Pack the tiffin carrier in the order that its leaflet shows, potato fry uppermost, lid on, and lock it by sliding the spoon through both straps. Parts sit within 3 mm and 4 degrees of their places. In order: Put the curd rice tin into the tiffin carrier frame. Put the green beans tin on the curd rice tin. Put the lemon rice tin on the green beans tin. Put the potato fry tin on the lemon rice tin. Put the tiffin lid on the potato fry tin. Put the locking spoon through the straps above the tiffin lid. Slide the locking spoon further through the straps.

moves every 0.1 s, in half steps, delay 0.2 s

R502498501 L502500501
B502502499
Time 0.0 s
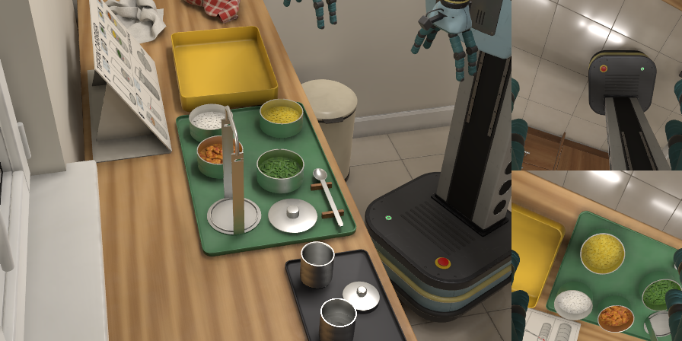C541 R529713644500600500557500418112t519434631i519566631m481566631r481434631e543670719 L597713590500600500443500582112t519566631i519434631m481434631r481566631e665672558

B506508497
B513515494
B520523492
B526531489
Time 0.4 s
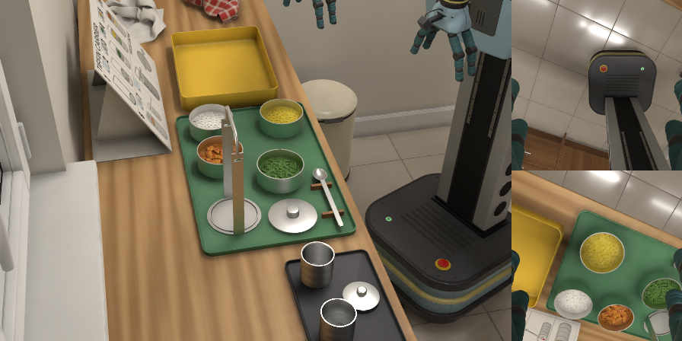C541 R528712644500600500557500418112t519434631i519566631m481566631r481434631e543670717 L596712588500600500443500582112t519566631i519434631m481434631r481566631e665672557

B531537486
R504500498 B536542484
B540547483
B543550481
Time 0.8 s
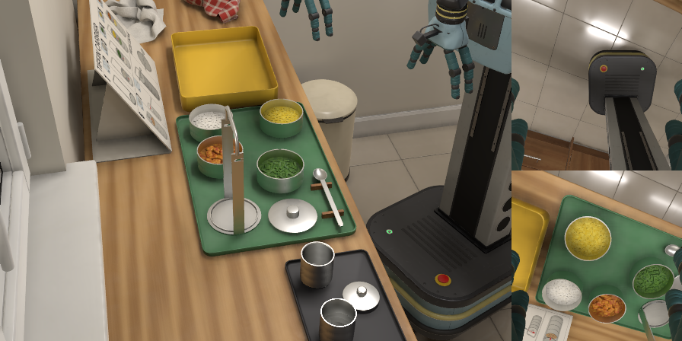C541 R525713629500600500554500416112t519434631i519566631m481566631r481434631e542670705 L591713572500600500446500584112t519566631i519434631m481434631r481566631e659672540

B544552480
B545553480
L503498502 B545553480
B545552481
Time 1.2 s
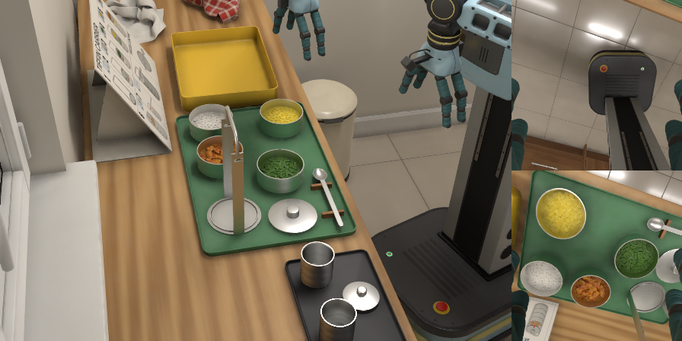C541 R519713606500600500548500412112t519434631i519566631m481566631r481434631e540670678 L581713544500600500452500588112t519566631i519434631m481434631r481566631e646672506

B542549482
B539546483
B535541484
B530535487
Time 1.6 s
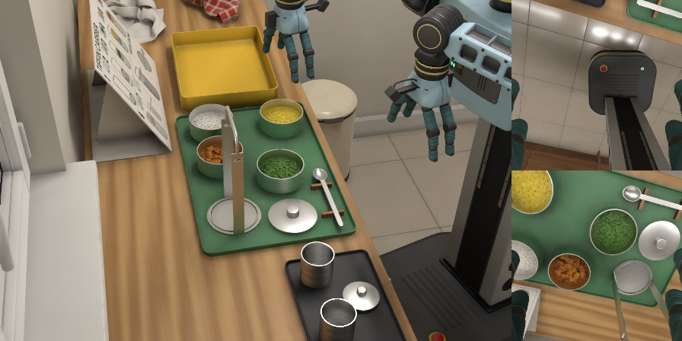C541 R512713585500600500543500410112t519434631i519566631m481566631r481434631e537670657 L571713520500600500457500590112t519566631i519434631m481434631r481566631e633672479

B524529489
B518522492
B512514495
hold
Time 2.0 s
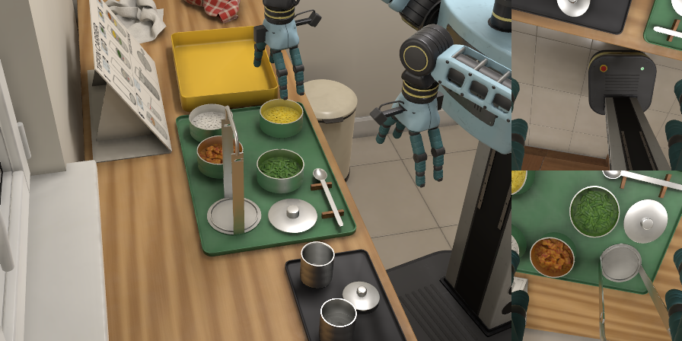C541 R507713573500600500540500408112t519434631i519566631m481566631r481434631e535670644 L564713506500600500460500591112t519566631i519434631m481434631r481566631e625672463

hold
hold
hold
hold
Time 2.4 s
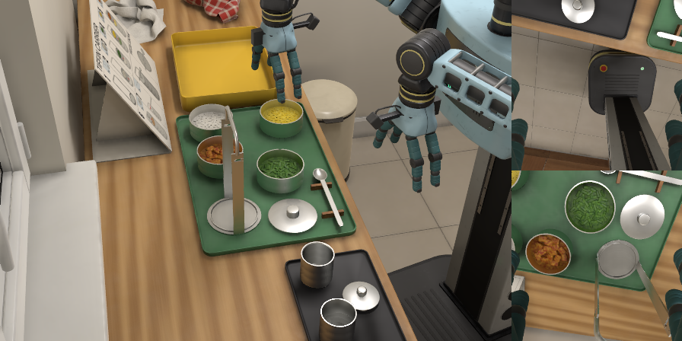C541 R507713572500600500540500408112t519434631i519566631m481566631r481434631e535670643 L563713505500600500460500592112t519566631i519434631m481434631r481566631e624672461

hold
hold
hold
hold
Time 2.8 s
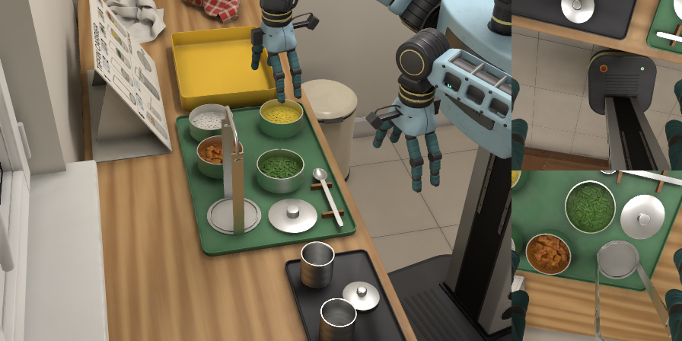C541 R507713572500600500540500408112t519434631i519566631m481566631r481434631e535670642 L563713505500600500460500592112t519566631i519434631m481434631r481566631e624672461

hold
hold
R503500504502496501500t500504500i500496500m500496500r500504500 Lt500495500i500505500m500505500r500495500
R503500508501490503500t500512500i500488500m500488500r500512500 Lt500488500i500512500m500512500r500488500
R502500514503482504500t500512500 Lt500488500i500512500m500512500r500488500
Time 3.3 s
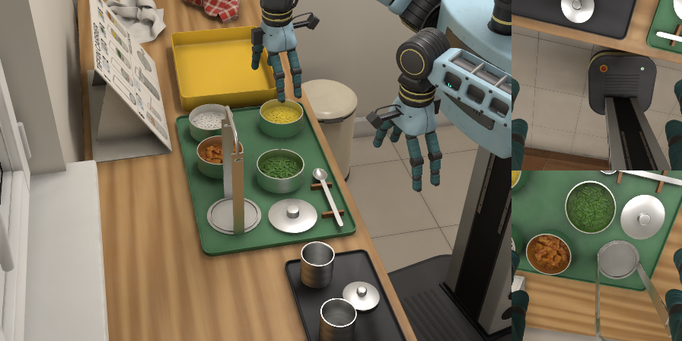C541 R507713572500600500540500409112t519435631i519565631m481565631r481435631e535670642 L563713505500600500460500592112t519565631i519435631m481435631r481565631e624672461

R502502519505472507500t500511500i500489500m500489500r500511500 Lt500489500i500511500m500511500r500489500
R502506522507466508500t500511499i500490499m500490499r500510499 Lt500489500i500511500m500511500r500489500
R504510522509460509500t500511500i500489500m500489500r500511500 Lt500489500i500511500m500511500r500489500
R502516522509458509500t500511500i500489500m500489500r500511500 Lt500489500i500511500m500511500r500489500
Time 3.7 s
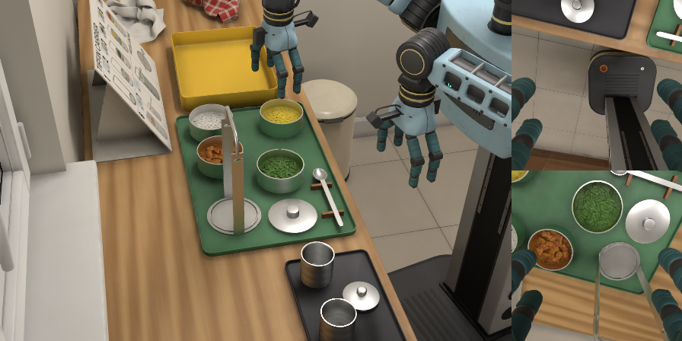C541 R507713574497600502550503414088t519448631i519553631m481553631r481447631e535671644 L563713505500600500460500592088t519552631i519447631m481447631r481553631e624672461

R501522521509456509500t500512500i500488500m500488500r500512500 Lt500489500i500511500m500511500r500489500
R499544520509456509500t500506500i500489500m500489500r500511500 Lt500489500i500511500m500511500r500489500
R496568516509456509500t500505500i500496500m500496500r500504500 Lt500494500i500511500m500511500r500489500
R494596508509458509500t500503500i500495500m500495500r500505500 Lt500495500i500505500m500505500r500495500
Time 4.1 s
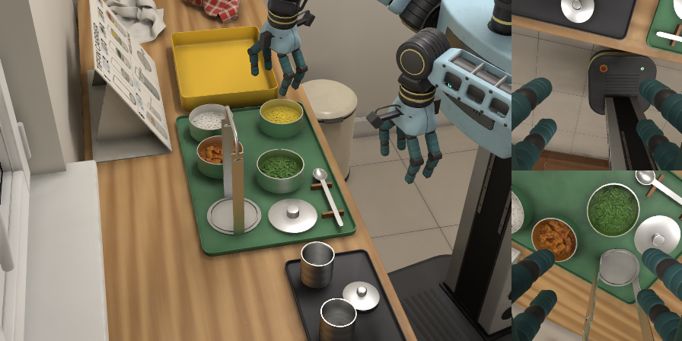C541 R506717578490599506572511432058t519464631i519538631m481538631r481462631e535673648 L563713505500600500460500592058t519536631i519462632m481462632r481538631e624672461

R492614498507460508500t500504499i500495499m500495499r500505499 Lt500497500i500505500m500505500r500495500
R491626491507462508500t500512498i500481497m500481497r500519497e483534493 Lt500493498i500509498m500509498r500491498
R490628488507464508500t500504499i500494499m500494499r500506499 Lt500498500i500503500m500503500r500497500
R491622486505468507500t500498501i500503501m500503501r500497501
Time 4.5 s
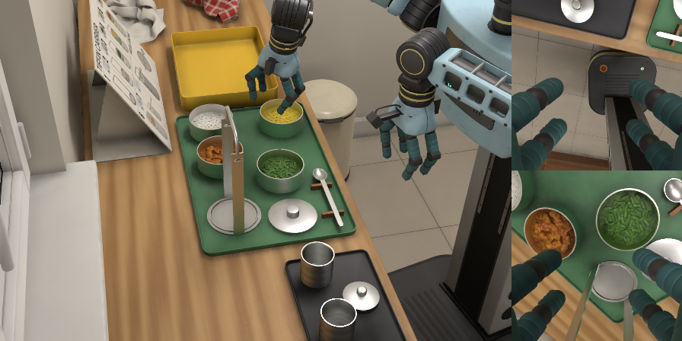C541 R505733579484598508584517449050t519467631i519533631m481533631r481467631e533677649 L563713505500600500460500592047t519531631i519468632m481468632r481532631e624672461

R492610489503470508500i500508501m500508501r500492501
R496586491502476505500t500496501 Lt500501500i500499500m500499500r500501500
R498558495502484505500
R499530497501492503500
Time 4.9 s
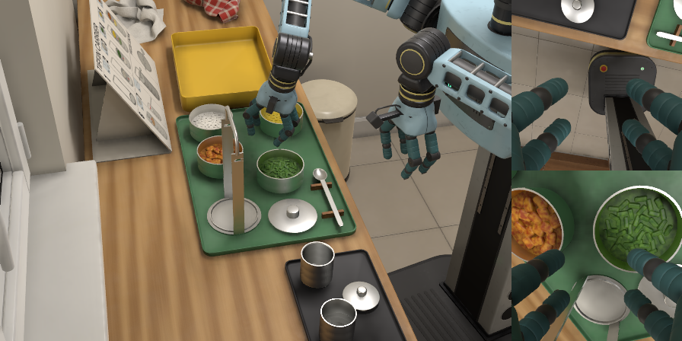C541 R502755577478597507592523469048t519468631i519532631m481532631r481468631e530685646 L563713505500600500460500592043t519530631i519471631m481471631r481530631e624672461

hold
hold
hold
hold
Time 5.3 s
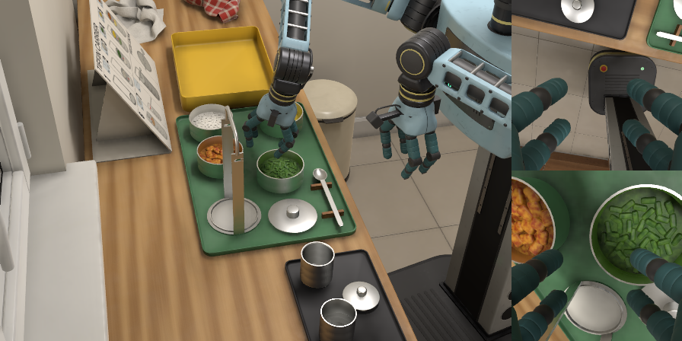C541 R502759576477597507593524472049t519467631i519533631m481533631r481467631e529686645 L563713505500600500460500592044t519530631i519470631m481470631r481530631e624672461

hold
L504498502
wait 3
R499498511500498500500t500506500i500494500m500494500r500506500
R492500523500494500500t500512500i500488500m500488500r500512500
R481502549500486500500t500512500i500488500m500488500r500512500
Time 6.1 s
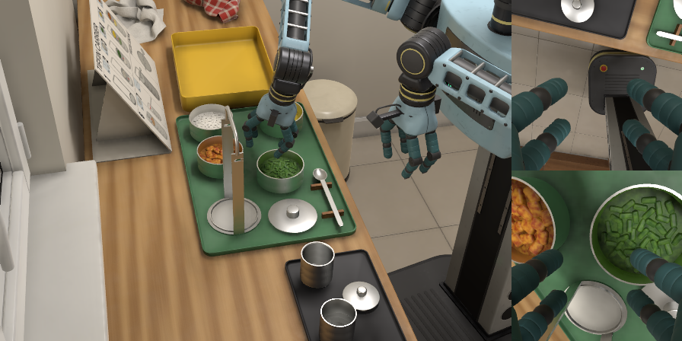C541 R502759576477597507593524472049t519467631i519533631m481533631r481467631e529686645 L563713505500600500460500592044t519530631i519470631m481470631r481530631e624672461

R472504571500480500500t500511500i500488500m500488500r500512500
R462504595500472500500t500504499i500494499m500494499r500506499
R456506610500470500500t500512496i500483494m500483494r500517494e542520594
R454506616499466502500t500504499i500495499m500495499r500505499
